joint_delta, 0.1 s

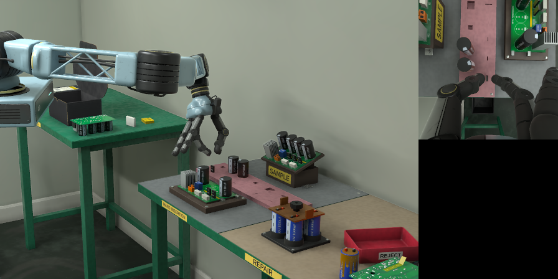R joints 28 91 81 108 72 -102 53, 692 147 95, 18 -37 -91, -89 -45 0, 13, tips 0 -19 176, 30 120 161, 0 17 178, -30 121 160. Torso joints 592. Base. Camera 537 -2034 748, 6 96 -27, 100 -7 0

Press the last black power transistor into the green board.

R458477443472510508523501t500500500i500505496m500500500r500504496 B500500500
